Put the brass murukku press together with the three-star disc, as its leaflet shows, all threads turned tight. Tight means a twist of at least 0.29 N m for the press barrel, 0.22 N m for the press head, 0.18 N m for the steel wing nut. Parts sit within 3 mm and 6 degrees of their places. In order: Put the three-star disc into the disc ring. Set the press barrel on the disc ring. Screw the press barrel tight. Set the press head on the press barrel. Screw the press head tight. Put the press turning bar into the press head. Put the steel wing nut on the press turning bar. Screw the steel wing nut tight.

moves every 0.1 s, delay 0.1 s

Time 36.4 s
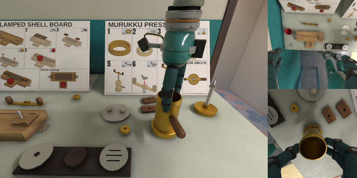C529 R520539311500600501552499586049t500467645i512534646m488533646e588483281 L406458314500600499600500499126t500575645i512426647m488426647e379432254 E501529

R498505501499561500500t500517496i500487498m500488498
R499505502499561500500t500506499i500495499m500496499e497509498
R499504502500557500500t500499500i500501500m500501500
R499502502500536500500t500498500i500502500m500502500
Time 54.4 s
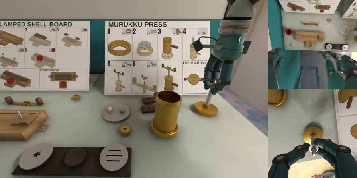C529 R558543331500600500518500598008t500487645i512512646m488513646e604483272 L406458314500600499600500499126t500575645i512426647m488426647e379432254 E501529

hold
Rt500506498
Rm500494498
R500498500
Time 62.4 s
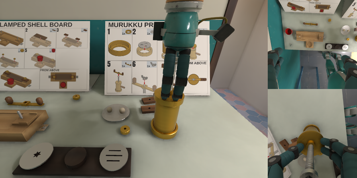C529 R519532311500600500467500406036t500473645i512526646m488526646e588475282 L406458314500600499600500499126t500575645i512426647m488426647e379432254 E501529

R498508502499561500500t500508498i500495499m500495499
R498507502499560500500e498506500
R499507503500560500500
R499507502500560500500t500506499
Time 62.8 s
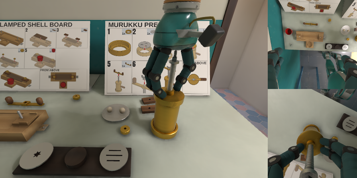C529 R518532312500600500406500467032t500474644i512523645m488524645e587477282 L406458314500600499600500499126t500575645i512426647m488426647e379432254 E501529

R500506503500560501500t500503500i500499501m500498501
R501506502500561501500t500501500i500501501m500500501
R501506502500561500500t500500501i500502501m500501501
R501507502499560500500t500499501i500503501m500502501e500507499
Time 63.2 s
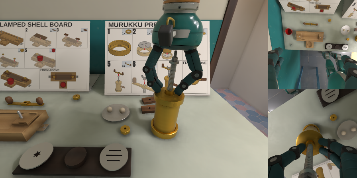C529 R518532313500600500415500553028t500476644i512521645m488522645e587480282 L406458314500600499600500499126t500575645i512426647m488426647e379432254 E501529

R502507501500560501500
R502507501500561501500t500499501m500503501
R502507500500560500500i500504501
R501506500500561500500t500498501
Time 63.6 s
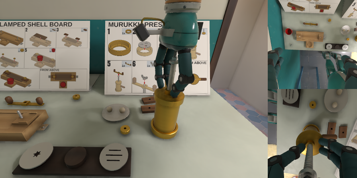C529 R519532313500600500488500599029t500476644i512521645m488522645e587482282 L406458314500600499600500499126t500575645i512426647m488426647e379432254 E501529

R501506500500560500500
R501506500500561500500m500503501
R501506499501560500500e500510497
R500506499501561500500e500510496
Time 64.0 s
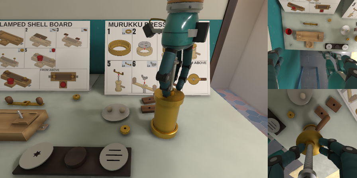C529 R520532313500600499570500571029t500476644i512522645m488522645e587486281 L406458314500600499600500499126t500575645i512426647m488426647e379432254 E501529

R501506499500561500500e499512496
R500506500500548500500e498511497
R500506500500524500500m500502501
hold
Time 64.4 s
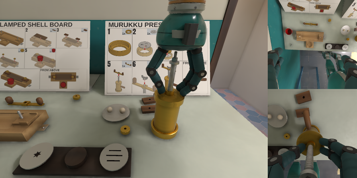C529 R520533312500600500600500497030t500476644i512523646m488524646e586490279 L406458314500600499600500499126t500575645i512426647m488426647e379432254 E501529

hold
R501501501
R501496501500497500500
R500494502500477500500e504484504
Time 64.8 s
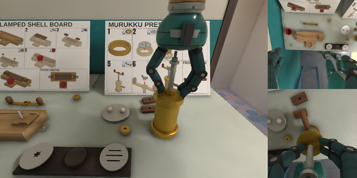C529 R520532312500600500600500493032t500475645i512524646m488524646e586490279 L406458314500600499600500499126t500575645i512426647m488426647e379432254 E501529

R500496502500454500500t500498500i500502500m500501500e505477504
R500499502500444500500e503484502
R499500502500442500500m500501500
R499501501499442500500
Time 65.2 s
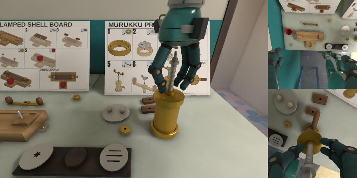C529 R520531313500600500582500557036t500473645i512526646m488525646e587483281 L406458314500600499600500499126t500575645i512426647m488426647e379432253 E501529

R498500501500442500500
R498500501500442500500
R498501500500441500500
R498501500500441500500e500492502
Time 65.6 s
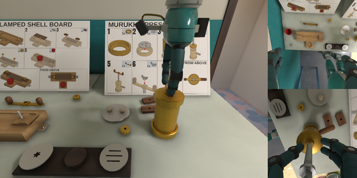C529 R519531313500600500508500600036t500473645i512526646m488526646e587481281 L406458314500600499600500499126t500575645i512426647m488426647e379432253 E501529

R498501499500441500500
R498500499500442500500
R498501498499442500500
R499500498500442500500
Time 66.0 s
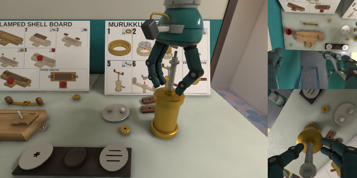C529 R518531313500600500427500569036t500473645i512526646m488526646e587478282 L406458314500600499600500499126t500575645i512426647m488426647e379432253 E501529

R499500498500441500500
R500500498500441500500e501493501
R500501498500441500500
R501501498500443500500
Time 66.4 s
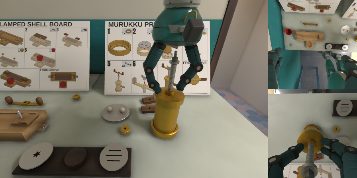C529 R518531312500600500401500487036t500473645i512526646m488526646e587476282 L406458314500600499600500499126t500575645i512426647m488426647e379432253 E501529

R501500498500441500500
R501500498500442500500
R501500499500441500500
R502500499500441500500e502494500
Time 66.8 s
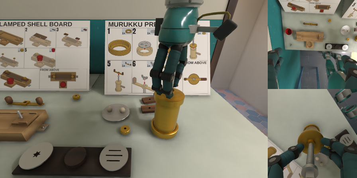C529 R519531311500600500448500415036t500473645i512526646m488526646e588474282 L406458314500600499600500499126t500575645i512426647m488426647e379432254 E501529

R502500500500442500500
R502501500500442500500
R502501500500441500500
R502500501500442500500
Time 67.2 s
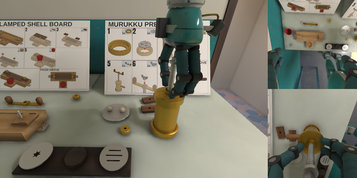C529 R519531311500600500534500406036t500473645i512526646m488526646e589472282 L406458314500600499600500499126t500575645i512426647m488426647e379432254 E501529

R502501501500446500500
R501505501500466500500e501498499
R500509500500492500500
R499508500500523500500
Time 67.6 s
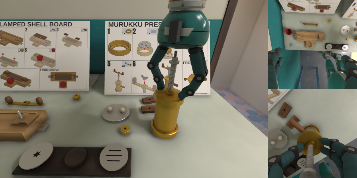C529 R520532311500600500582500443036t500473645i512526646m488526646e589472282 L406458314500600499600500499126t500575645i512426647m488426647e379432253 E501529

R499507498500547500500
R498507498500557500500i500499501
R498507499500560500500t500500501
R497507500500561500500
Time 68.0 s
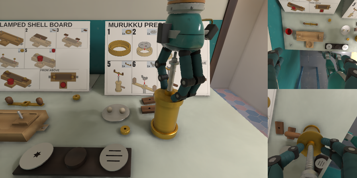C529 R520533311500600500528500404036t500473645i512527646m488526646e589473282 L406458314500600499600500499126t500575645i512426647m488426647e379432254 E501529

R497507500500560500500m500499501e498506501
R497507501500560501500i500498501m500499501e498505500
R497507502500561501500t500499501e498507500
R497507503500561500500
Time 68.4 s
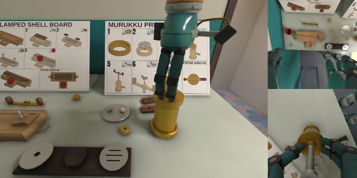C529 R519533311500600500443500418036t500473645i512527647m488526647e588475282 L406458314500600499600500499126t500575645i512426647m488426647e379433254 E501529

R498507503500561500500
R499507504500560500500
R500507504500560500500i500499500
R500507504500560500500
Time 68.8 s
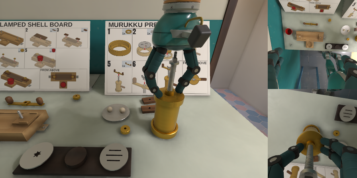C529 R518532312500600500400500493036t500473646i512526647m488525647e587477282 L406458314500600499600500499126t500575645i512426647m488426647e379432254 E501529

R501507504500561500500
R502507504500560500500e500507498
R503507503500561500500t500501500e501507498
R503507503500560500500m500502501e502509498
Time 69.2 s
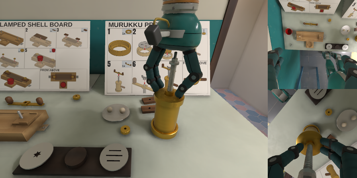C529 R518533313500600500433500574036t500472646i512525647m488525647e586480282 L406458314500600499600500499126t500575645i512426647m488426647e379432254 E501529

R503507502500560500500t500501499
R503507501500560500500t500502499i500501500
R503507500501560500500m500503500
R503506499500561500500m500504501
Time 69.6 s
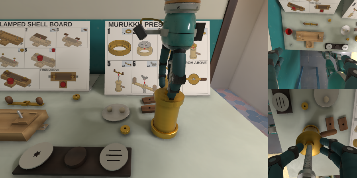C529 R519533313500600500516500599035t500472645i512524646m488524646e586483281 L406458314500600499600500499126t500575645i512426647m488426647e379432254 E501529

R503506499500561500500t500502500i500502501
R503506499500560500500m500504501e500510496
R502506498499560500500e501510496
R502506498499561500500i500502501e499512496
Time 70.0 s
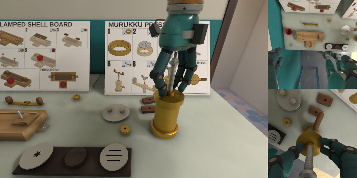C529 R520533313500600501587500550034t500474645i512525647m488525646e587487280 L406458314500600499600500499126t500575645i512426647m488426647e379432254 E501529

R502506497499557500500e499513496
R501506498500535500500t500499501
R500506499500513500500m500503502
hold
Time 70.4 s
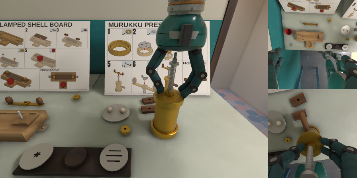C529 R520533312501600501599500487034t500475645i512526647m488526646e586490279 L406458314500600499600500499126t500575645i512426647m488426647e379432254 E501529

Rt500498501
R501505499i500502500
R501501499t500497501
R501497500499497501500i500501500m500503501
R500496501500476501500t500498500i500499500e504488503
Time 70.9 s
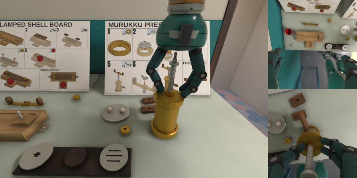C529 R520533312501600500599499487036t500474646i512527647m488526647e586490279 L406458314500600499600500499126t500575645i512426647m488426647e379432254 E501529

R499496502500453500500t500500499m500500499e505478505
R500499501500444500500m500498499e503482503
R499500502500442500500
R499501501500441500500
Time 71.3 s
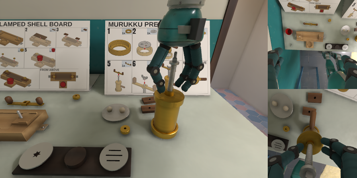C529 R520531313500600500590500544037t500472645i512526647m488528647e588484281 L406458314500600499600500499126t500575645i512426647m488426647e379432253 E501529

R498501501500441500500
R498500501500441500500
R498500501500442500500
R498501500500441500500e500492502
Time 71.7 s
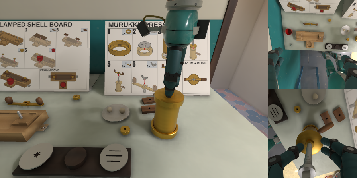C529 R519531313500600500522500598037t500473645i512526647m488527647e587481281 L406458314500600499600500499126t500575645i512426647m488426647e379432253 E501529

R498501499499441500500m500499500
R498500499500441500500
R498500498500441500500
R499501498500442500500
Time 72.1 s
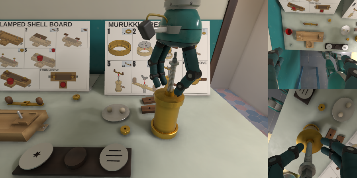C529 R519531313500600500437500578036t500473645i512526647m488526647e587478282 L406458314500600499600500499126t500575645i512426647m488426647e379432253 E501529

R499501498500441500500
R500500498500441500500e501493501
R500500498500441500500
R500500498500441500500
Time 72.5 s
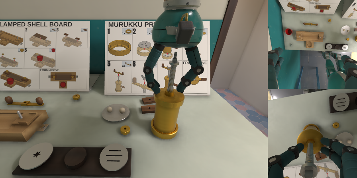C529 R518531312500600500400500500036t500473645i512526647m488526647e587476282 L406458314500600499600500499126t500575645i512426647m488426647e379432253 E501529

R501501498500441500500
R502500498500441500500
R502500498500441500500
R502500499500441500500e502493500
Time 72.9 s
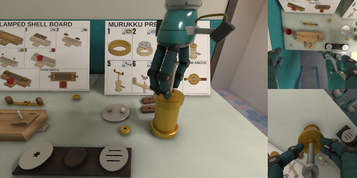C529 R519531311500600500437500422036t500473645i512526647m488526647e588475282 L406458314500600499600500499126t500575645i512426647m488426647e379432253 E501529

R502500500500441500500
R502500500500442500500
R502501500500441500500
R502501501500441500500
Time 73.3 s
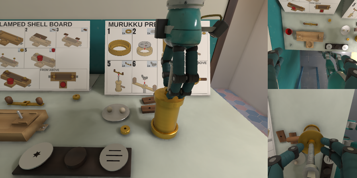C529 R520531311500600500521500402036t500473645i512526647m488526647e589472282 L406458314500600499600500499126t500575645i512426647m488426647e379432253 E501529

R501501501500446500500
R501505501500465500500
R500509500500491500500
R499508499500523500500e500503500
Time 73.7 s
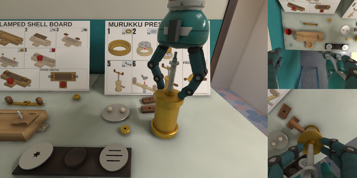C529 R520532312500600500582500442036t500473645i512526647m488526647e589472282 L406458314500600499600500499126t500575645i512426647m488426647e379432253 E501529

R498507499500548500500e500503500
R498507499500558501500
R497507499500560501500i500499500
R497507500500561500500
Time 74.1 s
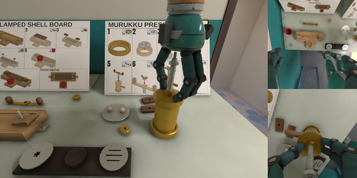C529 R520533311500600500538500408037t500473645i512527647m488527646e589473282 L406458314500600499600500499126t500575645i512426647m488426647e379432254 E501529

R496507501500561500500t500500501
R496507501501561500500i500498500
R497507502501560500500
R497507503500560500500e497506500
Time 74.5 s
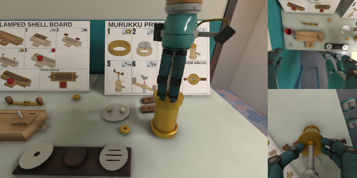C529 R519533311500600500451500413037t500473645i512527647m488527646e588476282 L406458314500600499600500499126t500575645i512426647m488426647e379432254 E501529

R497507504500560500500m500498501
R498507504500560500500i500498500
R500507504500561500500m500499500
R501507504500561500500
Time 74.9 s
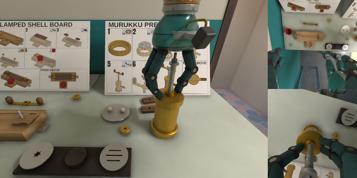C529 R518533312500600500401500483035t500472646i512525646m488525647e587478282 L406458314500600499600500499126t500575645i512426647m488426647e379432254 E501529

R501507504500560500500m500501500
R502507503500560500500
R502507502500560501500e502507498
R502507502500560501500i500501501m500502501
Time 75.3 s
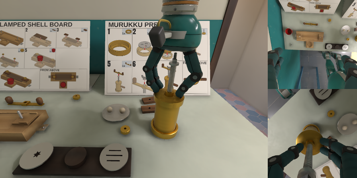C529 R518533313501600500425501567035t500472646i512524646m488524646e586481282 L406458314500600499600500499126t500575645i512426647m488426647e379432254 E501529

R502507502500560500500i500502501m500502501
R502507501501561500500t500502500m500503501
R502507500501561500500i500503501
R502507500501561500500
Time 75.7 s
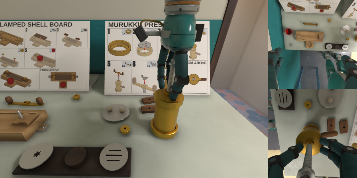C529 R519533313500600499505501600035t500471646i512524646m488524646e586483281 L406458314500600499600500499126t500575645i512426647m488426647e379432254 E501529

R501506500501560500500t500503500i500504501m500504501
R501506500501560500500e500510497
R501507500500560500500m500504501e500510497
R501506500500561500500i500504501
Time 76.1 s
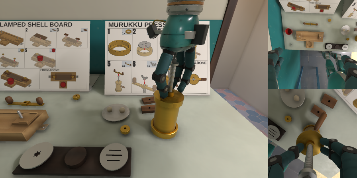C529 R520533313500600500581500558034t500473646i512524646m488526647e587487280 L406458314500600499600500499126t500575645i512426647m488426647e379432254 E501529

R501506499500556500500
R501506499500535500500i500505501
R501506499500514500500t500499500
hold
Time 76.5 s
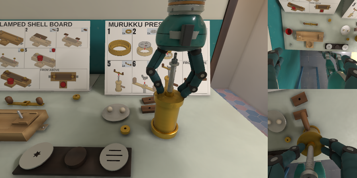C529 R520533312500600500599500489034t500475646i512525646m488527647e586491279 L406458314500600499600500499126t500575645i512426647m488426647e379432254 E501529

R501506500t500498500m500501501
R501505500
R501501500t500497500
R501497500499497500500i500505501m500501501
R501495500500477500500t500499500i500501500e503490502
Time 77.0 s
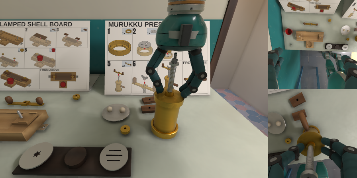C529 R520533312500600500599500487038t500473645i512528647m488527647e586491279 L406458314500600499600500499126t500575645i512426647m488426647e379432254 E501529

R500496501500455500500i500498499m500499499e507478504
R499499502500446501500i500497499m500498499e505479503
R499501502500444501500
R499501502500444500500
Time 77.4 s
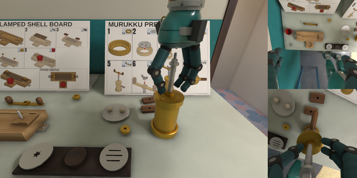C529 R520532313500600500586500551037t500472645i512527647m488527647e587484281 L406458314500600499600500499126t500575645i512426647m488426647e379432253 E501529

R499501501500444500500i500499500
R498500501500444500500
R498500500500444500500
R497500500500444500500e499492503
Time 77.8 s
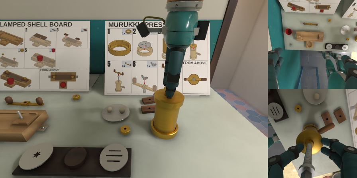C529 R519532313500600500518500598037t500472645i512526646m488526646e587482281 L406458314500600499600500499126t500575645i512426647m488426647e379432253 E501529

R498501500500444500500
R498501499500444500500
R498501499500447500500
R499506499500468500500
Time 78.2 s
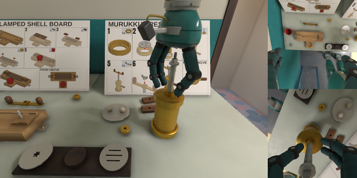C529 R518531313500600500438500579037t500472645i512526646m488526646e587479282 L406457314500600499600500499126t500575645i512426647m488426647e379432254 E501529

R500509499500492500500
R501508500500517500500
R501507501499535500500
R501507501499543500500e500505499
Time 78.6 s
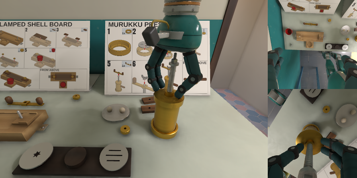C529 R519533313500600500438500578037t500472645i512526646m488526646e587479282 L406458314500600499600500499126t500575645i512426647m488426647e379432254 E501529

R501507500500543500500
R500507500500527500500t500501501
R499506500500510500500
Rt500502501
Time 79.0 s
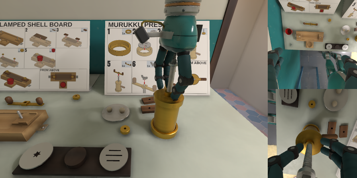C529 R519533313500600499481501598037t500472645i512526646m488526646e587480282 L406458314500600499600500499126t500575645i512426647m488426647e379432254 E501529

R499507500
R499507500501502500500i500501501m500500501
R499509500501509500500
R500512500501516501500
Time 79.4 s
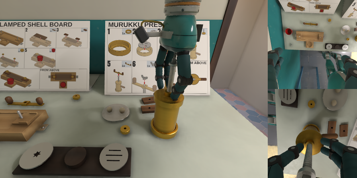C529 R519533313501600499484501599036t500472646i512526646m488526647e587480282 L406458314500600499600500499126t500575645i512426647m488426647e379432254 E501529

R500513500500519501500
R500514500500520500500m500501500
R499514500500521500500t500502500i500501501
R499514500501521500500t500503500
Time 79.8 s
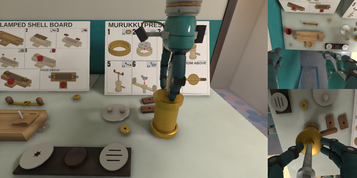C529 R520533313500600499511501599036t500472646i512526646m488526647e587482282 L406458314500600499600500499126t500575645i512426647m488426647e379432254 E501529

R499513501501520500500
R499513501500520500500
R499513501500521500500t500503501
R499513501501521500500m500501501
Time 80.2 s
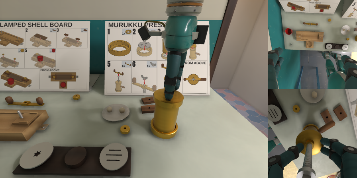C529 R520533313500600499539501592037t500472645i512526646m488526646e587483281 L406458314500600499600500499126t500575645i512426647m488426647e379432254 E501529

R499513501501520500500
R499514502500521500500
R499514502500521499500
R499513502500521499500
